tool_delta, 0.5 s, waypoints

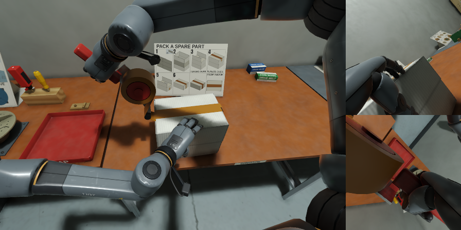R -220 242 460, -42 27 86, -62 61 -50, 0, tips 29 72 88, 26 68 119, 6 32 75, -12 26 69. L 66 451 321, 35 76 54, -40 65 -65, 89, tips 17 6 123, 28 -99 125, 6 -100 124, -17 -99 122. Base. Head -14 46. Camera 1442, 0 72 70, 100 0 0

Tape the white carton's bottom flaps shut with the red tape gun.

R502567528500517463500t502516483i499486496m500499493r500501496 L499506507496500500485t500500500i499507502m500513500r500500499 B500500500
